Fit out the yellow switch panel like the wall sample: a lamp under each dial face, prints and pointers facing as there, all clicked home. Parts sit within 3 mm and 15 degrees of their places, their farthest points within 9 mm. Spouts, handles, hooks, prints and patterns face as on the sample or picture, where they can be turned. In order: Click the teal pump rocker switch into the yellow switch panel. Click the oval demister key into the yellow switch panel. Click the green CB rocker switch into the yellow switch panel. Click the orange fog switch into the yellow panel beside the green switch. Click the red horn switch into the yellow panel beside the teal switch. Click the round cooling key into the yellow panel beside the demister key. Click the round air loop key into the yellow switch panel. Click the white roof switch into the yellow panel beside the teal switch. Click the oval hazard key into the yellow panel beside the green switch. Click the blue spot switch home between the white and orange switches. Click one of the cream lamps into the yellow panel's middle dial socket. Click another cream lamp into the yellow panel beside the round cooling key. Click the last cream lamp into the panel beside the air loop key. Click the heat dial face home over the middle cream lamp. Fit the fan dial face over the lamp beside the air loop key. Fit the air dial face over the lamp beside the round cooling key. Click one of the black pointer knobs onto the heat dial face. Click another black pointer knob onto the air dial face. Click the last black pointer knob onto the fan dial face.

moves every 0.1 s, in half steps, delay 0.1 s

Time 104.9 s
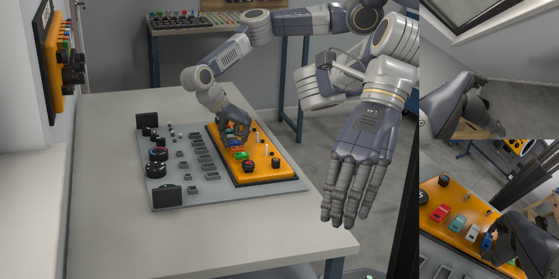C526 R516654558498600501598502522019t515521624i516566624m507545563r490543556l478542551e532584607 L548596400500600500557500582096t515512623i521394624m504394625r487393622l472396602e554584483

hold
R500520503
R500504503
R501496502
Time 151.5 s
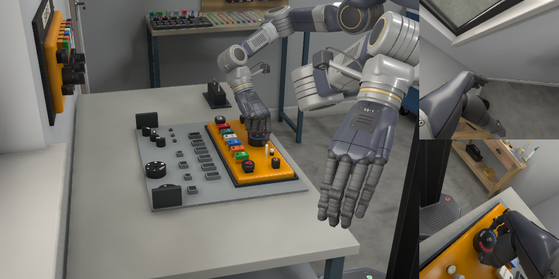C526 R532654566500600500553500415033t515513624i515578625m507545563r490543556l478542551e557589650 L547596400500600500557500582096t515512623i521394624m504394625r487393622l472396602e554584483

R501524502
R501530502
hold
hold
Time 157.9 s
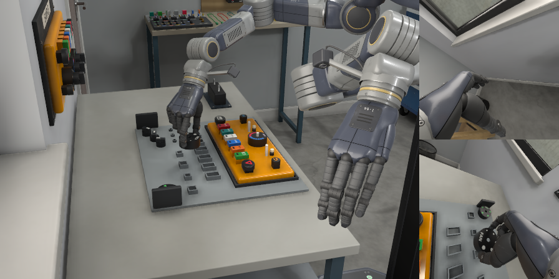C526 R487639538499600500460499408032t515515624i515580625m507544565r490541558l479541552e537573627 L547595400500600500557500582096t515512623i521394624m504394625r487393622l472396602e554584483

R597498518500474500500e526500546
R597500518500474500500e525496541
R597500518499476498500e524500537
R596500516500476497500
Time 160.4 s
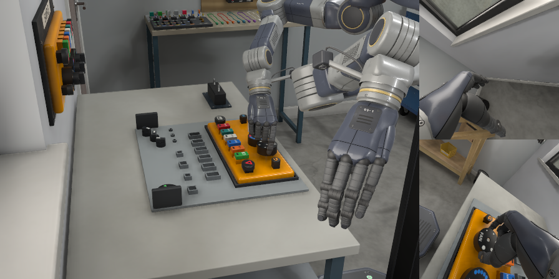C526 R537651547501600500506500400032t515515624i515580625m507545563r490542556l478542551e550579646 L547596400500600500557500582096t515512623i521394624m504394625r487393622l472396602e554584483

R502512499
R502510499
R503506500
hold
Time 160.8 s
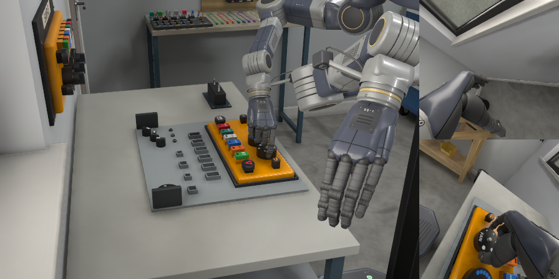C526 R537653547501600501506501400032t515515624i515580625m507545563r490542556l478542551e549580645 L547596400500600500557500582096t515512623i521394624m504394625r487393622l472396602e554584483

hold
R503504500t502530493i503470493r500501500
R503508500t502532492i504468492
R501512502
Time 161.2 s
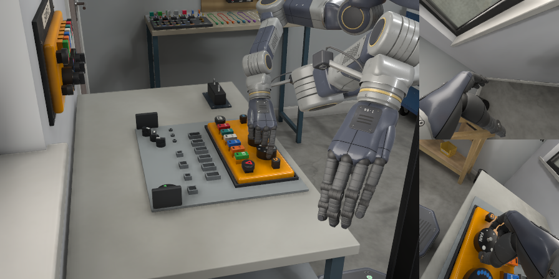C526 R537653547501600500506500400032t514515624i515579625m507545563r490542556l478542551e550580645 L547596400500600500557500582096t515512623i521394624m504394625r487393622l472396602e554584483

R501518502
R503524500
R503528500
R501528502
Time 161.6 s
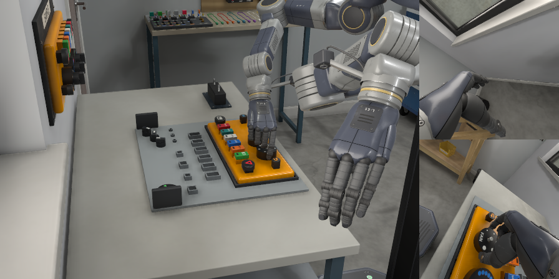C526 R537654547500600500505500400032t514515624i516578625m507545563r490543556l478542551e550581645 L547595400500600500557500582096t515512623i521394624m504394625r487393622l472396602e554584483

hold
hold
R502516503
R502504503
R502498503
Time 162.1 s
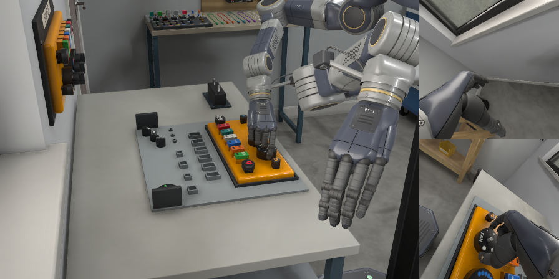C526 R537654547500600500505500400032t514514624i516578625m507545563r490543556l478542551e549581645 L547596400500600500557500582096t515512623i521394624m504394625r487393622l472396602e554584483

R502492503
hold
hold
hold
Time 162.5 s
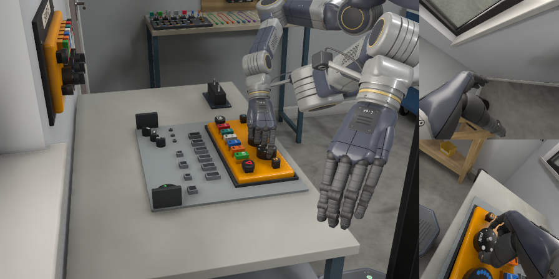C526 R537653547501600501506501400032t515515624i516579625m507545563r490543556l478542551e550581645 L547596400500600500557500582096t515512623i521394624m504394625r487393622l472396602e554584483

R503496500
Rt502524495i502475495
R503498500t500508499i500491499
R503502500t500499500i500501500
Rt500498500i500502500e496494498
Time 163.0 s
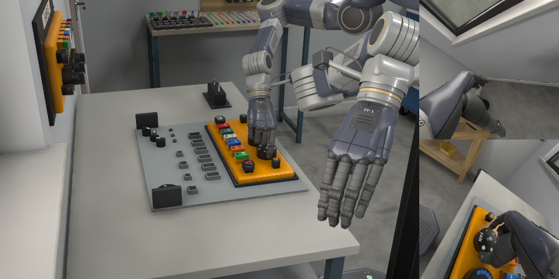C526 R537653547501600500506500400033t515514624i516580625m507545563r490543556l478542551e550581645 L547596400500600500557500582096t515512623i521394624m504394625r487393622l472396602e554584483

Rt500497500i501503500
Rt500496500i500503500
R503498500t500494500i499506500m500499505r500499502l500499501
R502484499i499503500m500498507r500498506l501498505
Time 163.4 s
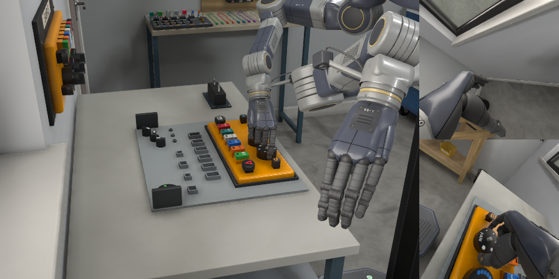C526 R537654547501600500506500400039t515510624i516584625m507545563r490543556l478542551e549580645 L547596400500600500557500582096t515512623i521394624m504394625r487393622l472396602e554584483

R496470495500504500500t500498500m500499507r500500505l500499504
R473464480500516500500m500500506r500500503l500499502
R446466463500528500500r500500502l500500502
R427478452500538500500r500500502e461472450
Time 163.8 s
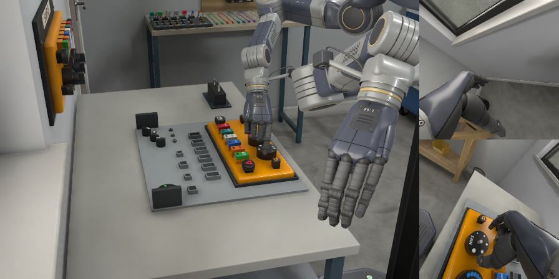C526 R532647544501600500497501400043t515507624i516586625m507543572r490541562l478540556e548577644 L547596400500600500557500582096t515512623i521394624m504394625r487393622l472396602e554584483

R417492444500546503500m500500501r500500502
R415500441500548503500r500500502l501500502
R416500440498546501500e460490425
R414498439498546501500r500500502e464492420
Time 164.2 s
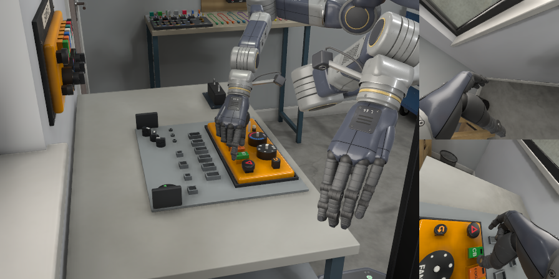C526 R514646532501600500464501407043t515507624i516586625m507543574r490541564l479540558e539572631 L547596400500600500557500582096t515512623i521394624m504394625r487393622l472396602e554584483

R413498442501548502500r500499501l500499501
R415500441501548502500r500499501
R415500441500548503500e477508408
R413500442500548503500e482508401
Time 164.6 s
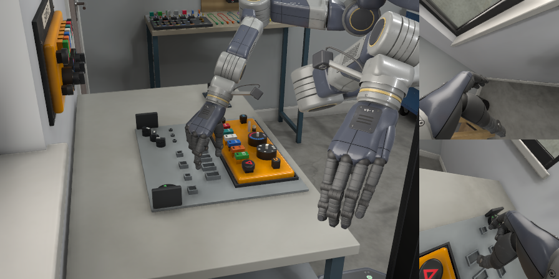C526 R494645518501600500433501425043t515507624i516586625m507543574r490540566l478539559e532571613 L547596400500600500557500582096t515512623i521394624m504394625r487393622l472396602e554584483

R414502444500546503500e490514395 Le502502499
R422516448500542503500e499526394
R434528457501536502500e508534400
R459536475501524502500e512534432
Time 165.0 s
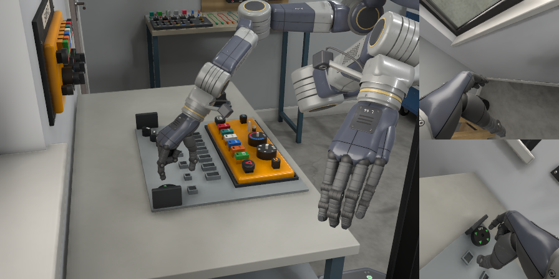C526 R476648505500600500413500451043t515507624i516586625m507543574r490540566l478539559e530574591 L547596400500600500557500582096t515512623i521394624m504394625r487393622l472396602e554584483

R484532492e507524462
R495520504
R502506506
R502500506500502500500
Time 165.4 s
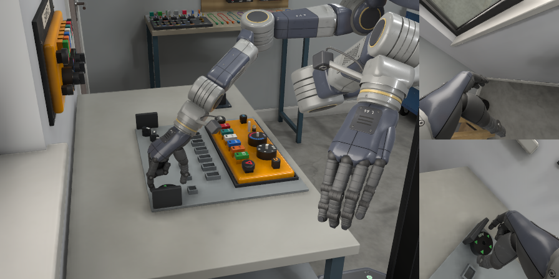C526 R472653503500600500409500458043t515507624i516586625m507543574r490540566l478539559e532579581 L547596400500600500557500582096t515512623i521394624m504394625r487393622l472396602e554584483

hold
hold
hold
hold
hold
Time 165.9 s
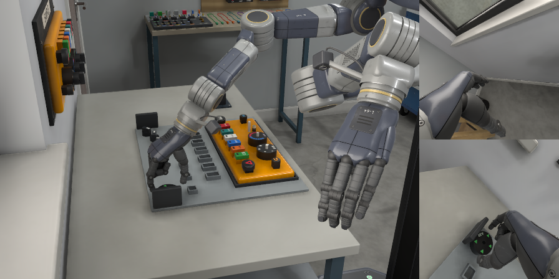C526 R472653503500600500409500459043t515507624i516586625m507543574r490540566l478539559e532579581 L547596400500600500557500582096t515512623i521394624m504394625r487393622l472396602e554584483

R504498505
hold
hold
hold
R501510502
